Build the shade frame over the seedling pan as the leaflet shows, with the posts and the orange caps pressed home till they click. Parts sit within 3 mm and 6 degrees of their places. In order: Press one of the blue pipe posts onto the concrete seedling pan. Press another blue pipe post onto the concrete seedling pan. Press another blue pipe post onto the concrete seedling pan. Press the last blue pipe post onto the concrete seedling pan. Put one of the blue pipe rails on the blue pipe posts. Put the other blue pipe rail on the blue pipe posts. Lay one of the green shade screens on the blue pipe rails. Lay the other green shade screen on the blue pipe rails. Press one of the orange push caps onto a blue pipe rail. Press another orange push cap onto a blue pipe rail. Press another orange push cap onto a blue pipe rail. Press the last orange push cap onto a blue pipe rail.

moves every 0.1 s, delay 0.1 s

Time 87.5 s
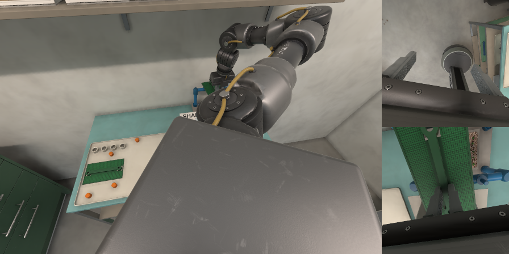C551 R537631420496599513596501526013e577539368 L360594194500600500533500594110e394508145 E430551

R537502528500503499500
R528504521
R517505514501501500500
R508504507
hold
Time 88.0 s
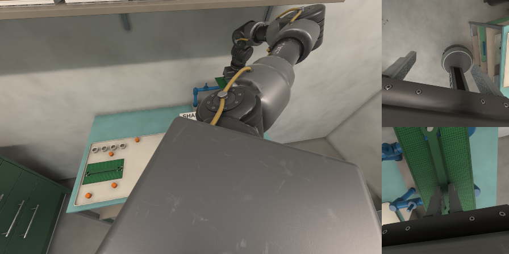C551 R555633433497599513598500519013e575539370 L360594194500600500533500594110e394508144 E430551

R500499499
hold
hold
hold
R500505499
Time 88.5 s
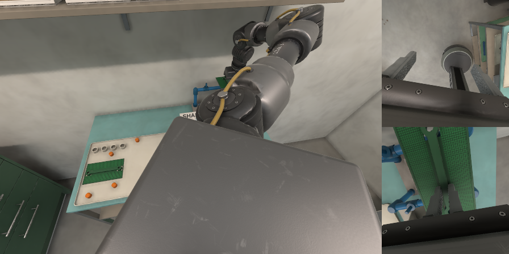C551 R555633434497599514598500519013e574539370 L360594194500600500533500594110e394508145 E430551

R499510499
R499511499
R500510499
R500511500
R500513500
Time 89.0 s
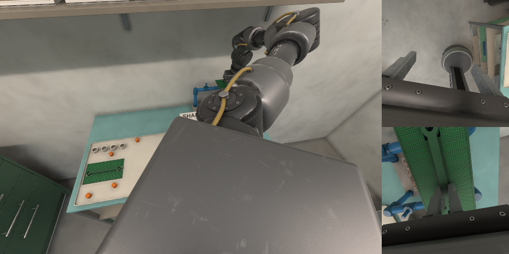C551 R555638433497599513598500519013e574541371 L360594194500600500533500594110e394508145 E430551

R500513500
R500512500
R500508500
hold
hold
